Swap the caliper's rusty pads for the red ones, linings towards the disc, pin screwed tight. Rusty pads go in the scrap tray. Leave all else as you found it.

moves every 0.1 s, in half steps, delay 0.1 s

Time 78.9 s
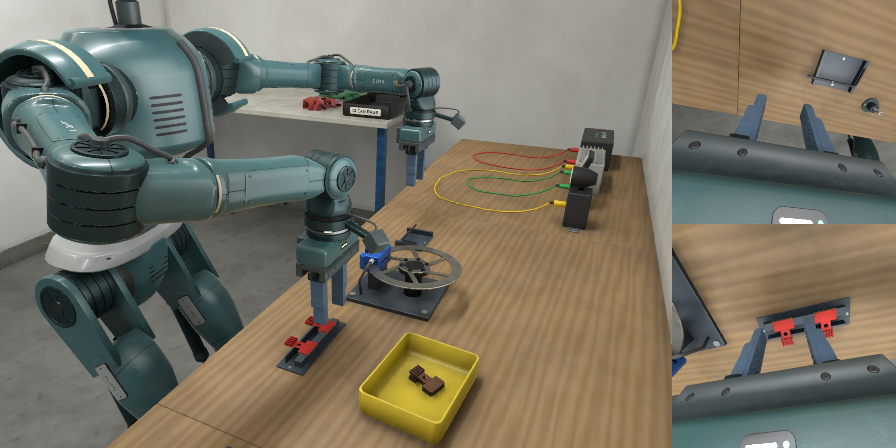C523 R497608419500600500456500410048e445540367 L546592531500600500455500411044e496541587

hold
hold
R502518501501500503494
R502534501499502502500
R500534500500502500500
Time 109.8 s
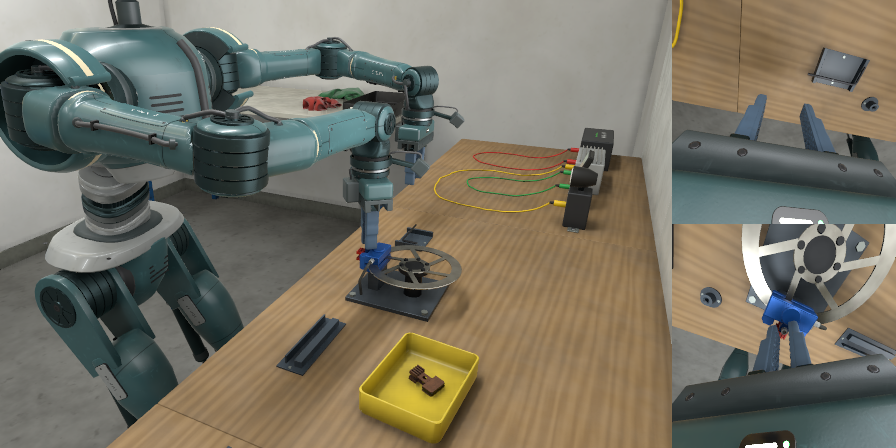C523 R515598458500600500521500402013e470540398 L545591532500600500456500410044e496531588

R500500500500500500487
hold
hold
hold
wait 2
R500500500500524500500
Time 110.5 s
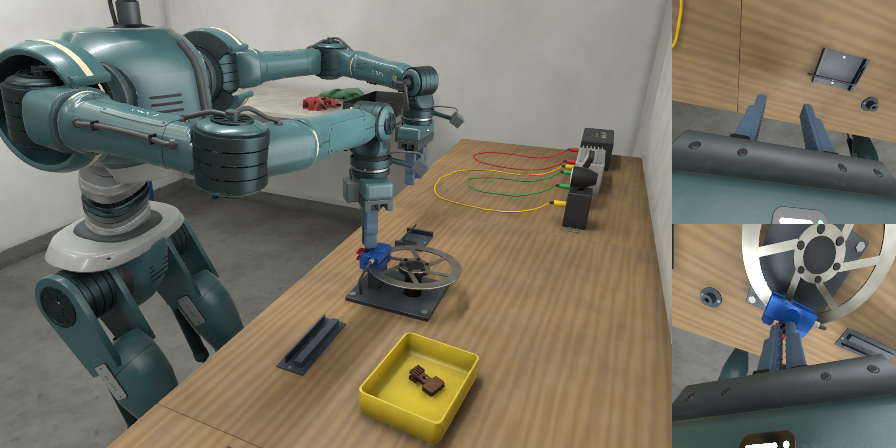C523 R515598458500600500521500402006e470539398 L545591532500600500456500410044e496531588

R500500500500566500500
R500500500500598500500
R500500500500608500500
R500500500501610498500
R499500502501610498500
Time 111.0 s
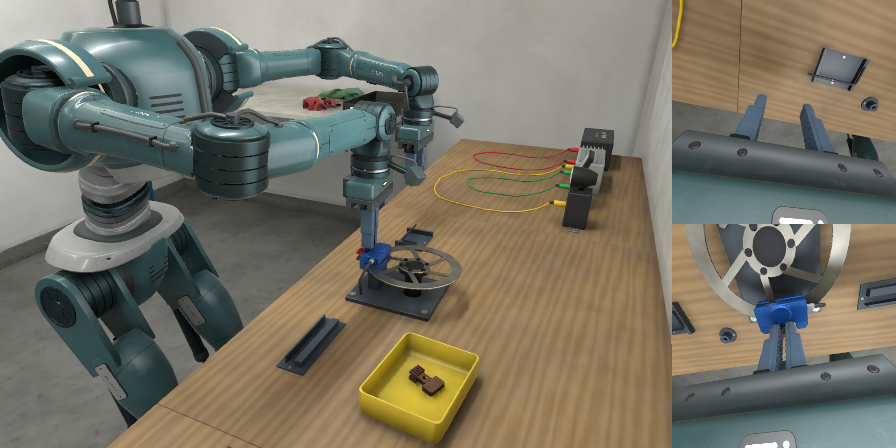C523 R515598458500600500452500412006e470540398 L545591532500600500456500410044e496531588

R499500502500610500500e500516504
R499500502500610500500
R501500503501610498500
R501500503501610498500
R501500503501610498500
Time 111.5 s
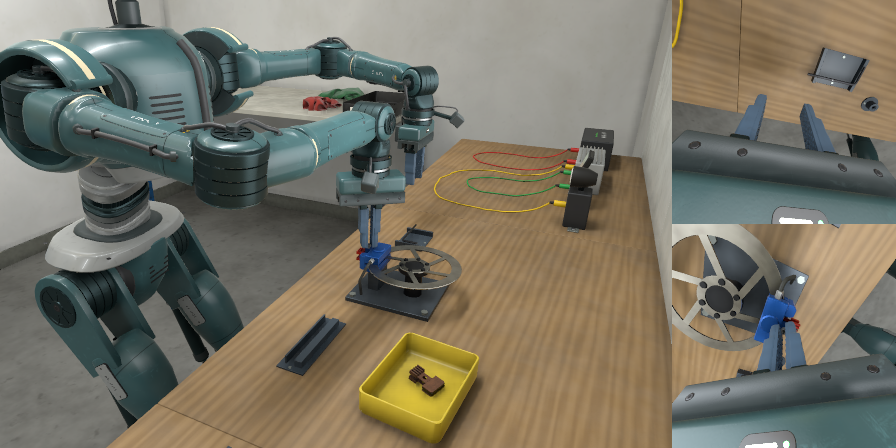C523 R515598458500600500400500494006e470543398 L545591532500600500456500410044e496531588

R501500503501610498500
R501500503501610498500
R501500503501610498500
R502500501501610498500
R504500502501610498500
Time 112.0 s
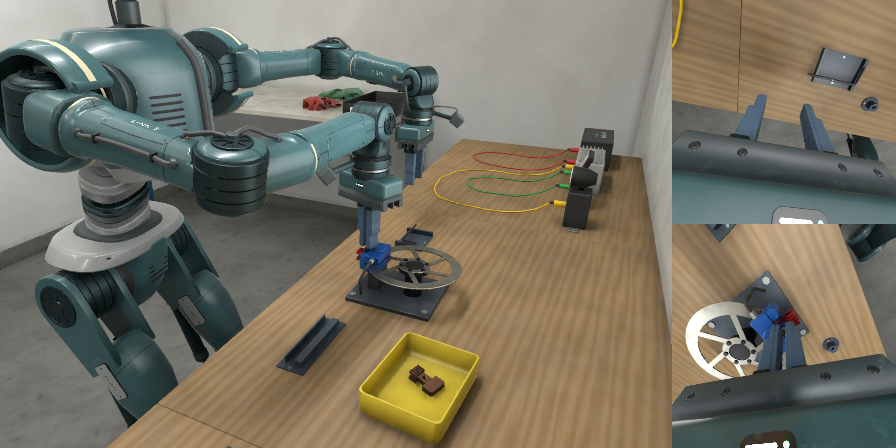C523 R515598458500600500441500581006e470545399 L545591532500600500456500410044e496531588

R504500502501610498500
R504500502499610497500
R502500501499610497500
R502500501501610498500
R502500501501610498500
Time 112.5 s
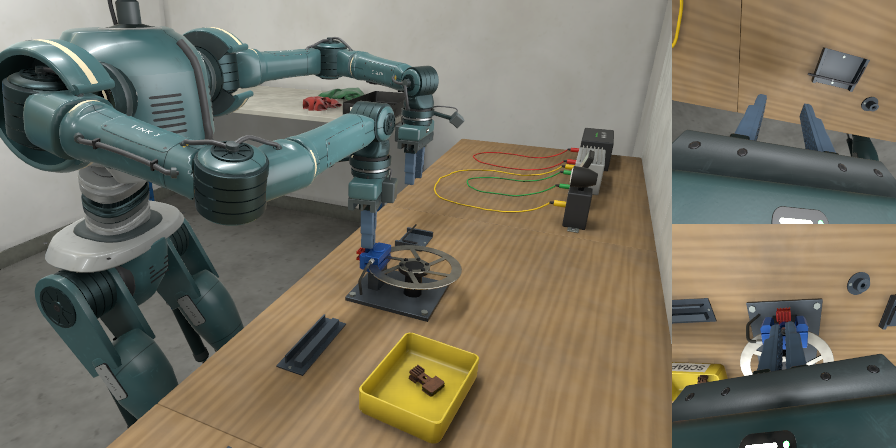C523 R515598458500600500537500593006e469548399 L545591532500600500456500410044e496531588

R503500499500610500500
R503500499500610500500
R503500499499610497500e498518506
R503500499499610497500
R503500499500610500500
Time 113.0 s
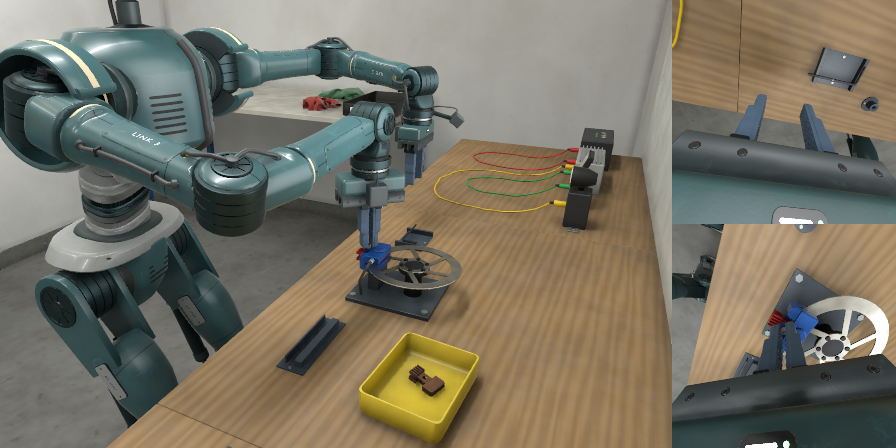C523 R515598458500600500598500518006e469552400 L545591532500600500456500410044e496531588

R501500498500586500500
R501500498498544499500
hold
R500500500500500500500
hold
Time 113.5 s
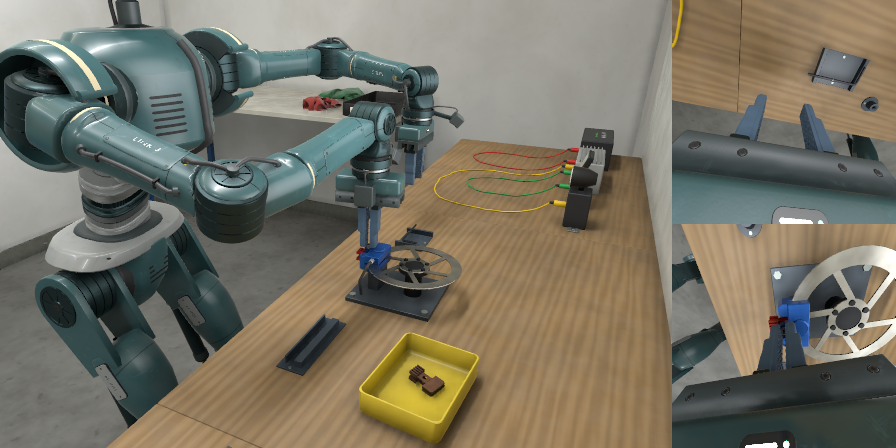C523 R515598458500600500595500470006e469555401 L545591532500600500456500410044e496531588

R500500500500500500510
R500500500500500500507
hold
hold
R500500500500476500500
R500500500500432500500
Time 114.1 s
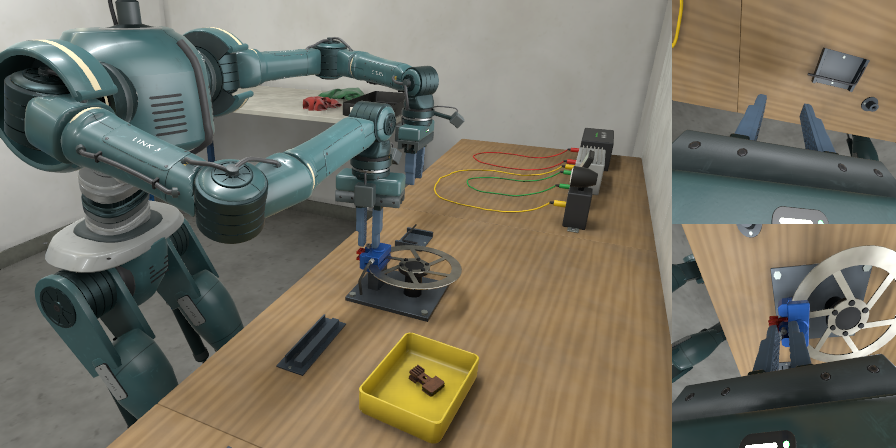C523 R515598458500600500595500470013e468555401 L545591532500600500456500410044e496531588

R500500500500402500500
R500500500500392500500
R500500500500390500500
R500500500500390500500
R500498500500390500500
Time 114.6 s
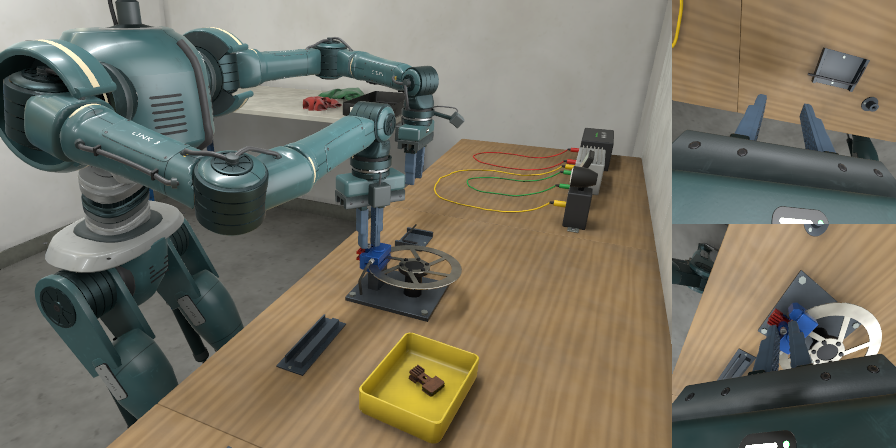C523 R515598458500600500587500549013e469551400 L545591532500600500456500410044e496531588

R500498500500390500500
R500500500499390502500
R500500500500390500500
R500500500500390500500
R500500500500390500500
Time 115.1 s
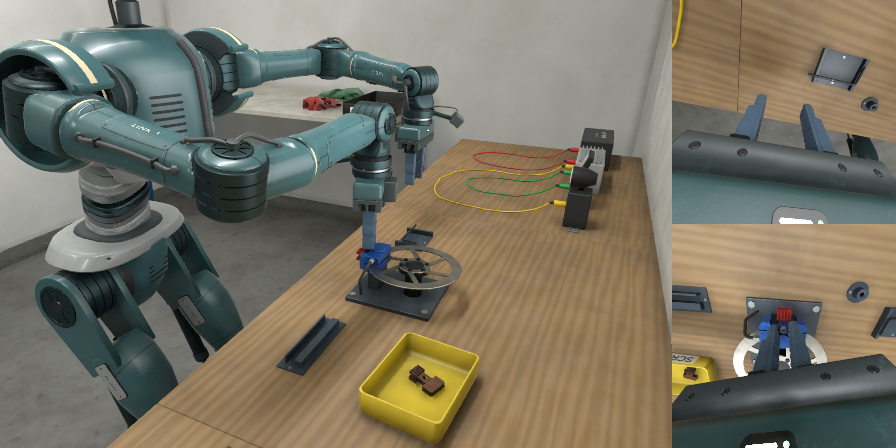C523 R515598458500600500505500600013e470547399 L545591532500600500456500410044e496531588

R501500498500390500500
R500500500499390502500
R500500500499390502500
R502500501500390500500
R500500500500390500500
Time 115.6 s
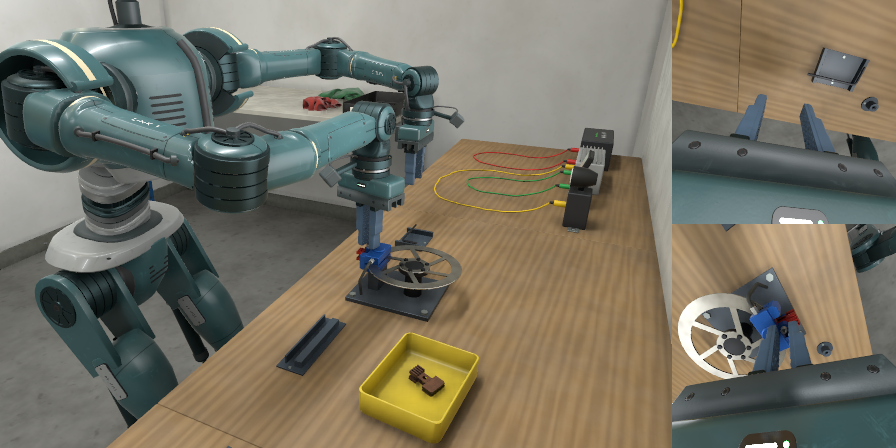C523 R515598458500600500418500558013e470544399 L545591532500600500456500410044e496531588

R500500500500390500500
R500500500500390500500
R500500500499390502500
R500500500499390502500
R500500500500390500500
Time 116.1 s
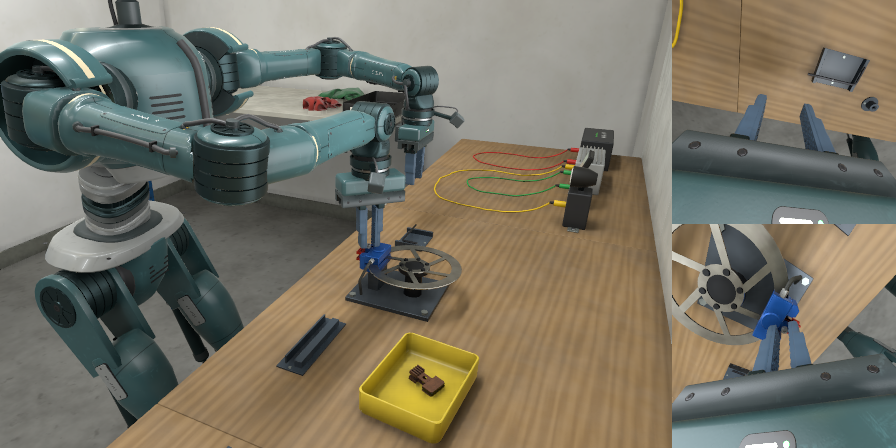C523 R515598458500600500407500462013e470542398 L545591532500600500456500410044e496531588

R500500500500390500500
R500500500499390502500
R500500500499390502500
R500500500500390500500
R500500500500414500500
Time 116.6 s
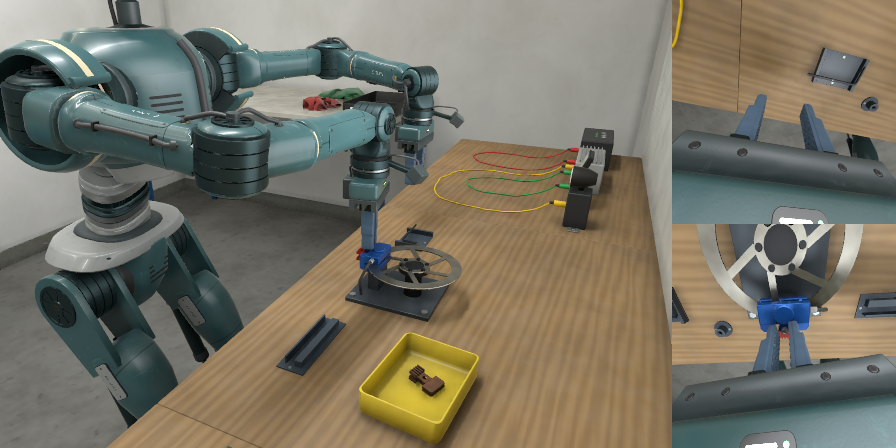C523 R515598458500600500483500402013e471540398 L545591532500600500456500410044e496531588

R500500500499458502500
R500500500
R500500500500500500500
hold
R500500500500500500487
hold
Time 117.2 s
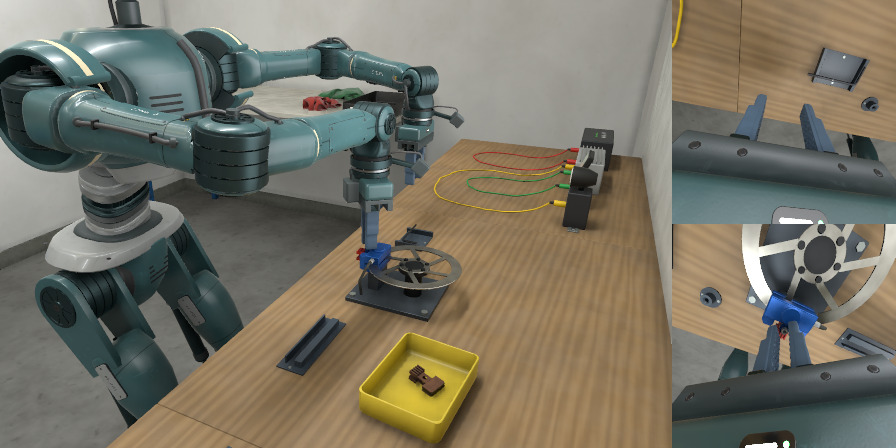C523 R515598458500600500521500402013e471539398 L545591532500600500456500410044e496531588

hold
hold
R500500500500524500500
R500500500500566500500
R500500500501598498500
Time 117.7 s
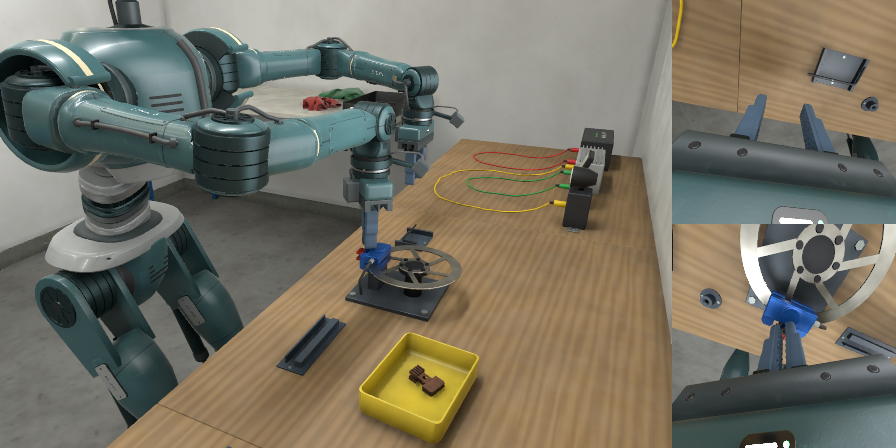C523 R515598458500600500515500401006e471539398 L545591532500600500456500410044e496531588

R500500500501608498500e498514499
R499500502501610498500
R499500502500610500500
R499500502500610500500
R499500502501610498500
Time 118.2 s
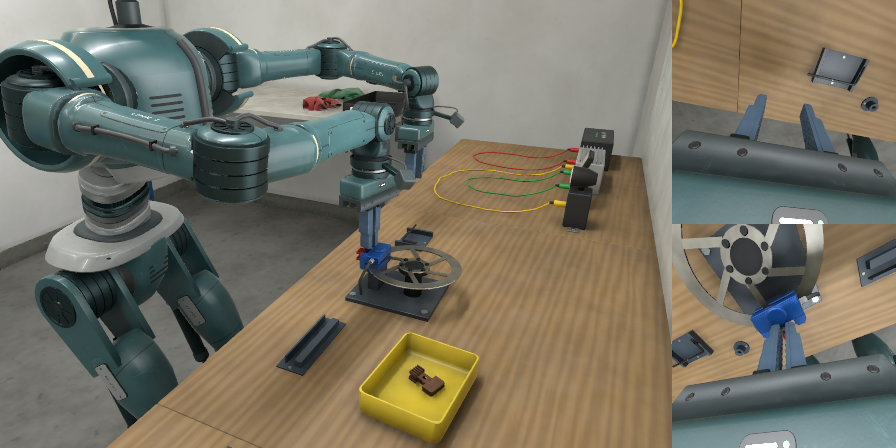C523 R515598458500600500428500430006e470542398 L545591532500600500456500410044e496531588

R501500503501610498500
R501500503501610498500
R501500503501610498500
R501500503501610498500
R501500503501610498500
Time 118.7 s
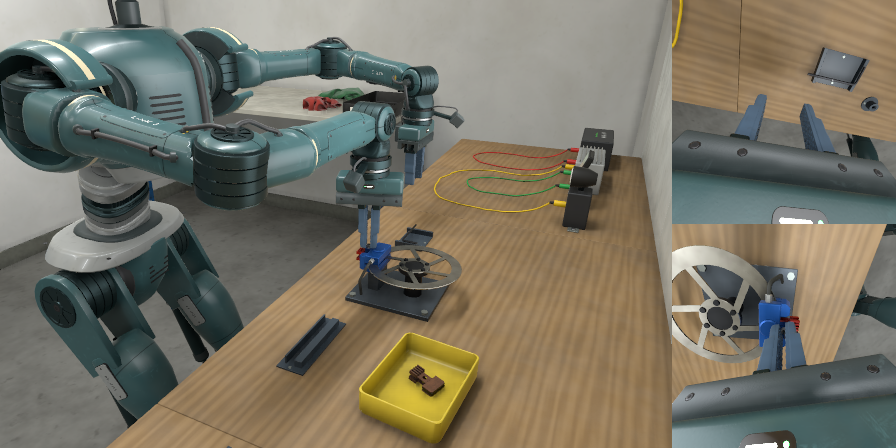C523 R515598458500600499403500524006e470544398 L545591532500600500456500410044e496531588

R501500503501610498500
R503500503501610498500
R504500502501610498500
R504500502501610498500
R504500502501610498500
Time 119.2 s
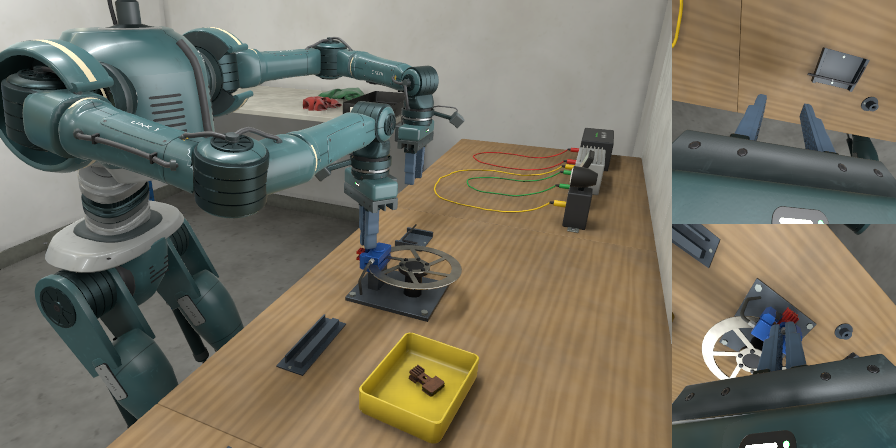C523 R515598458499600500468500595006e470546399 L545591532500600500456500410044e496531588

R504500502499610497500
R504500502499610497500
R503498499501610498500e498522506
R503498499501610498500
R503498499498610499500
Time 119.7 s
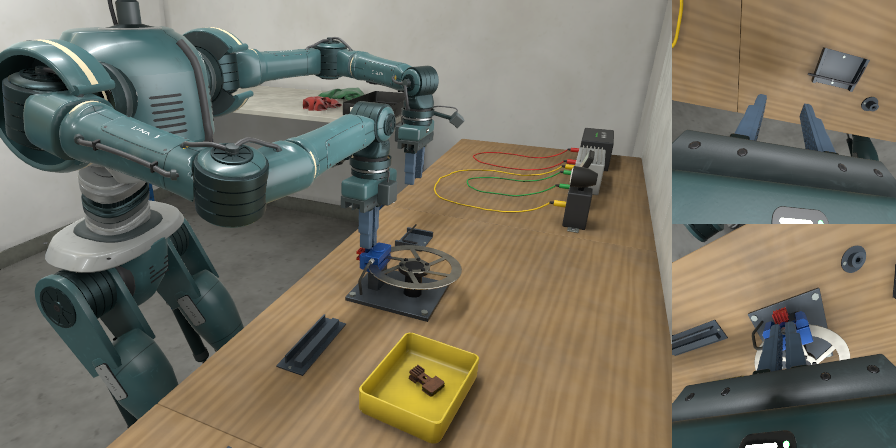C523 R515598458500600501570500571006e469551399 L545591532500600500456500410044e496531588

R503498499498610499500
R503498499499610497500
R503498499501610498500
R501498498500586500500
R501498498500544500500
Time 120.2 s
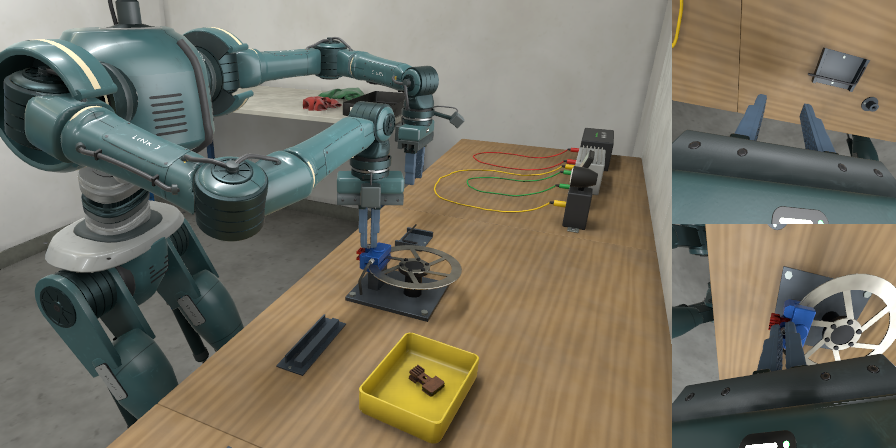C523 R515598458500600500599500489006e468554401 L545591532500600500456500410044e496531588

hold
hold
R501498498498500499510
R501498498498500499507
hold
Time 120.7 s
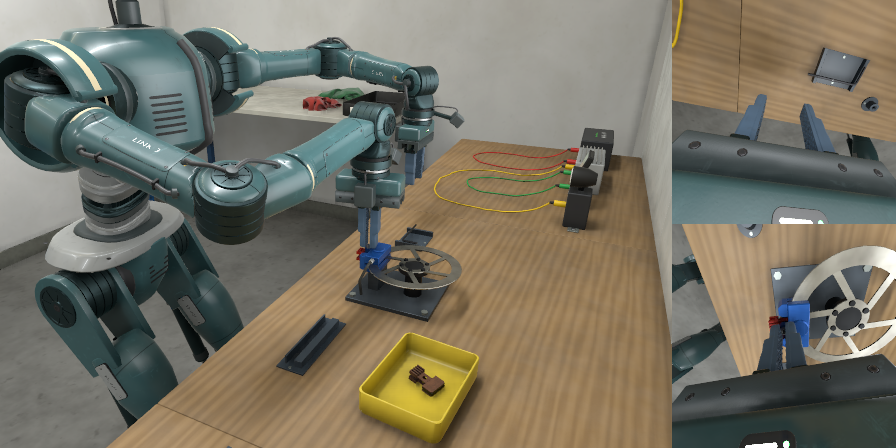C523 R515598458500600500595500469011e468555401 L545591532500600500456500410044e496531588

R499502502
R499502502500492500500 L500502500500498500478
R499500502500454500500 L499506493500484500500
R500500500499414502500 L499510487501470498500
R500500500499394502500 L498512484501462498500
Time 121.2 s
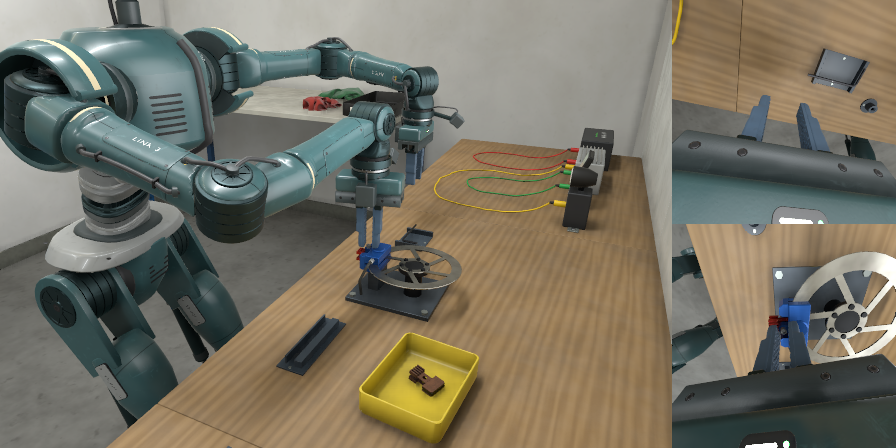C523 R515598458500600500598500483013e469554401 L545592531500600500460500408031e497531587

R500500500500392500500 L497512486501460498500
R500500500502390501500 L497512486501462498500
R498500499499390502500 L496512483501462498500
R500500500500390500500 L498512484501462498500
R500500500500390500500 L498512484500462500500
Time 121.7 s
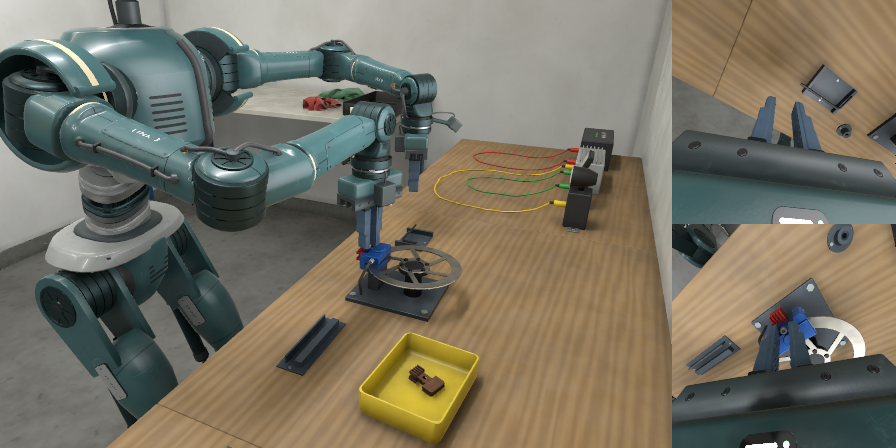C523 R515598458500600500561500579013e469549399 L545595526502600501498501400022e499532585

R500500500500390500500 L498512484500462500500
R500500500500390500500 L498512484501462498500
R500500500499390502500 L497512486501462498500
R500498500499390502500 L497512486501462498500
R500500500500390500500 L498512484501460498500
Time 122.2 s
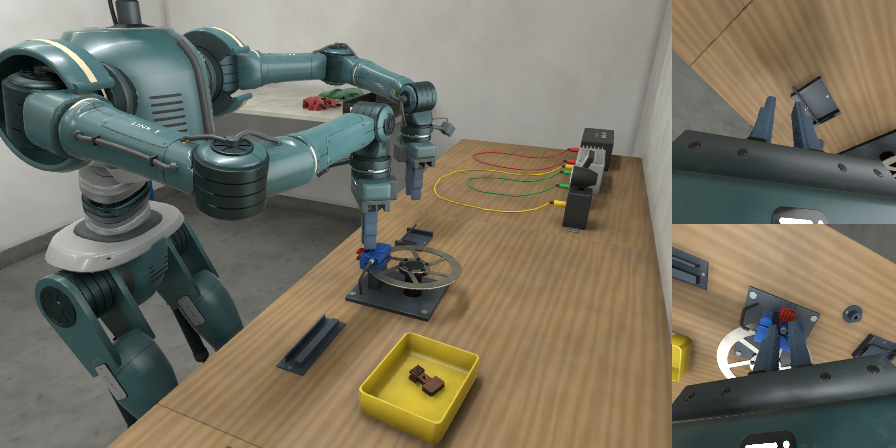C523 R515598458500600500475500597013e470546399 L544598523502600502530502404022e500533582

R500500500502390501500 L498512484501460498500
R501500498500390500500 L498512484501462498500e507498490
R503500499500390500500 L497512486499462497500
R500500500499390502500 L497512486501462498500
R500500500499390502500 L496512485501462498500
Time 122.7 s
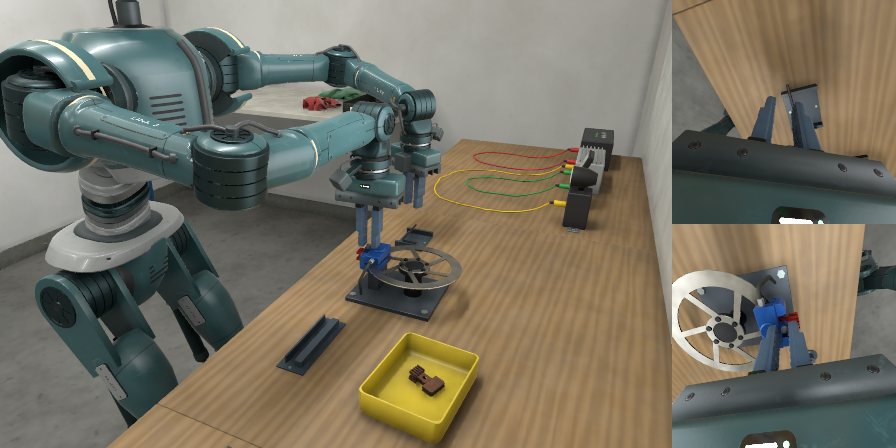C523 R515598458500600500402500521013e470543398 L544602518503600503564501423022e503534578

R500500500500390500500 L498512484501462498500
R500500500500390500500 L498512484501462498500
R500500500500390500500 L498512484501462498500
R500500500499390502500 L496510485501464498500
R500500500499390502500 L498506490498478499500
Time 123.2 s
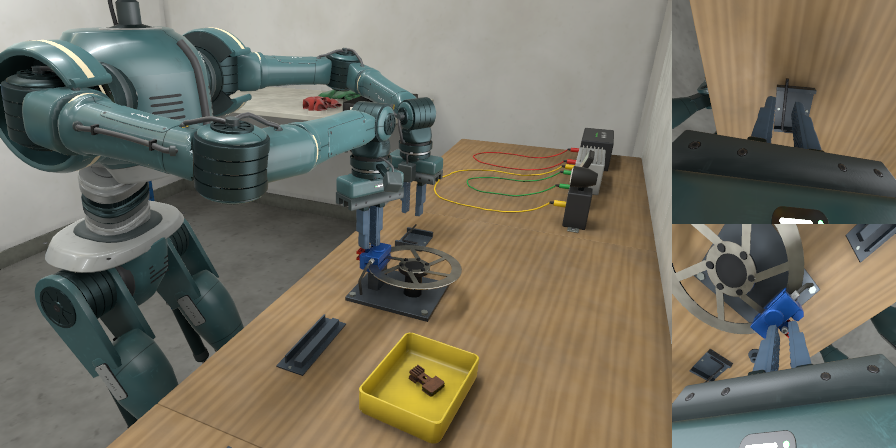C523 R515598458500600500430500429013e470541398 L543605514502600505587500450022e505536574

R500500500500390500500 L499502497498492499500
R500498500500390500500
R500498500499398502500
R500500500499436502500
R500502500500476500500
